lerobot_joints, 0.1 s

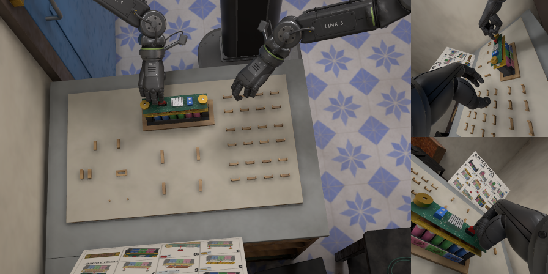R joints 38 74 -91 122 -23 -55 109, 424 -303 128, 33 -3 -94, 94 -9 33, 0, tips 18 37 67, 15 38 104, 5 37 62, -9 34 56, -19 32 51. L joints 69 22 -111 107 12 -41 65, 424 -79 142, 19 -11 -98, -52 83 -20, 33, tips 13 -17 105, 20 -63 105, 5 -62 106, -8 -34 55, -18 -33 50. Torso joints 925. Base. Camera 961 -153 1364, -32 -3 -95, 7 100 -6
{"right_j1.pos": 38.3, "right_j2.pos": 73.8, "right_j3.pos": -90.8, "right_j4.pos": 121.7, "right_j5.pos": -23.3, "right_j6.pos": -55.2, "right_j7.pos": 108.8, "right_grip.pos": 0, "right_thumb_x.pos": 17.9, "right_thumb_y.pos": 36.9, "right_thumb_z.pos": 67.4, "right_index_x.pos": 14.9, "right_index_y.pos": 38.2, "right_index_z.pos": 103.9, "right_middle_x.pos": 5.0, "right_middle_y.pos": 36.6, "right_middle_z.pos": 62.2, "right_ring_x.pos": -8.8, "right_ring_y.pos": 33.9, "right_ring_z.pos": 56.1, "right_little_x.pos": -18.9, "right_little_y.pos": 32.3, "right_little_z.pos": 50.7, "left_j1.pos": 69.2, "left_j2.pos": 21.9, "left_j3.pos": -111.2, "left_j4.pos": 106.9, "left_j5.pos": 11.6, "left_j6.pos": -41.2, "left_j7.pos": 64.9, "left_grip.pos": 41, "left_thumb_x.pos": 12.9, "left_thumb_y.pos": -16.5, "left_thumb_z.pos": 104.6, "left_index_x.pos": 20.3, "left_index_y.pos": -62.6, "left_index_z.pos": 105.3, "left_middle_x.pos": 5.1, "left_middle_y.pos": -62.1, "left_middle_z.pos": 105.5, "left_ring_x.pos": -8.5, "left_ring_y.pos": -34.3, "left_ring_z.pos": 55.0, "left_little_x.pos": -17.6, "left_little_y.pos": -33.2, "left_little_z.pos": 49.5, "t1.pos": 925.2, "forward.pos": 0.0, "left.pos": 0.0, "turn_left.pos": 0.0}

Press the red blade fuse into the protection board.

{"right_j1.pos": 38.1, "right_j2.pos": 73.7, "right_j3.pos": -90.9, "right_j4.pos": 121.4, "right_j5.pos": -23.5, "right_j6.pos": -55.2, "right_j7.pos": 109.0, "right_grip.pos": 0, "right_thumb_x.pos": 18.3, "right_thumb_y.pos": 36.9, "right_thumb_z.pos": 67.7, "right_index_x.pos": 14.5, "right_index_y.pos": 40.9, "right_index_z.pos": 104.5, "right_middle_x.pos": 5.0, "right_middle_y.pos": 36.5, "right_middle_z.pos": 62.1, "right_ring_x.pos": -8.8, "right_ring_y.pos": 33.7, "right_ring_z.pos": 56.6, "right_little_x.pos": -18.9, "right_little_y.pos": 32.6, "right_little_z.pos": 50.9, "left_j1.pos": 69.2, "left_j2.pos": 21.9, "left_j3.pos": -111.2, "left_j4.pos": 107.0, "left_j5.pos": 11.6, "left_j6.pos": -41.2, "left_j7.pos": 64.9, "left_grip.pos": 41, "left_thumb_x.pos": 13.4, "left_thumb_y.pos": -16.9, "left_thumb_z.pos": 104.9, "left_index_x.pos": 21.0, "left_index_y.pos": -62.8, "left_index_z.pos": 105.2, "left_middle_x.pos": 5.1, "left_middle_y.pos": -62.0, "left_middle_z.pos": 105.6, "left_ring_x.pos": -8.5, "left_ring_y.pos": -34.3, "left_ring_z.pos": 54.5, "left_little_x.pos": -18.2, "left_little_y.pos": -33.2, "left_little_z.pos": 49.0, "t1.pos": 925.1, "forward.pos": 0.0, "left.pos": 0.2, "turn_left.pos": 0.0}
